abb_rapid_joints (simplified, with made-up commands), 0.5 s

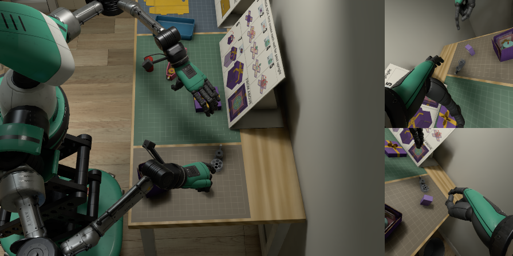R joints 112 76 -95 120 80 -54 24, 523 -226 948, 7 5 -100, 91 41 8, 0, tips 33 78 94, 29 110 121, 5 40 64, -10 37 59, -22 37 55. L joints 94 53 -75 113 82 -59 11, 524 72 951, 6 -7 -100, -65 76 -9, 96, tips 16 37 108, 21 -130 107, 4 -129 109, -12 -129 105, -31 -124 84. Torso joints 184. Base. Camera 464 -889 2154, 4 58 -81, 100 -5 1
T_ROB_R: MoveAbsJ [111.7,76.3,-94.5,119.9,80.1,-53.9,23.9], v10, fine, tool0;
T_ROB_R: g_MoveTo 0.0;
T_ROB_R: Set_thumb [32.5,77.6,94.2];
T_ROB_R: Set_index [29.0,109.6,121.2];
T_ROB_R: Set_middle [5.1,40.3,63.6];
T_ROB_R: Set_ring [-9.7,37.2,58.9];
T_ROB_R: Set_little [-21.9,37.4,54.7];
T_ROB_L: MoveAbsJ [93.9,52.6,-74.7,112.6,81.5,-58.9,11.1], v10, fine, tool0;
T_ROB_L: g_MoveTo 96.0;
T_ROB_L: Set_thumb [16.4,36.7,108.0];
T_ROB_L: Set_index [21.1,-129.8,106.6];
T_ROB_L: Set_middle [4.3,-129.3,108.5];
T_ROB_L: Set_ring [-12.3,-129.5,105.1];
T_ROB_L: Set_little [-30.8,-123.8,84.4];
Set_torso [184.5];
Set_base [0.0,0.0,0.0];

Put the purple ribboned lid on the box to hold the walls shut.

T_ROB_R: Set_thumb [32.4,77.5,94.2];
T_ROB_R: Set_index [29.0,109.5,121.2];
T_ROB_R: Set_ring [-9.6,36.8,58.9];
T_ROB_R: Set_little [-21.6,37.6,55.1];
T_ROB_L: MoveAbsJ [91.0,49.0,-70.3,91.9,105.1,-70.5,-36.7], v200, fine, tool0;
T_ROB_L: Set_thumb [14.7,20.0,118.8];
T_ROB_L: Set_index [21.0,-114.4,119.0];
T_ROB_L: Set_middle [4.3,-114.7,120.0];
T_ROB_L: Set_ring [-12.2,-114.9,116.3];
T_ROB_L: Set_little [-27.9,-110.6,97.7];
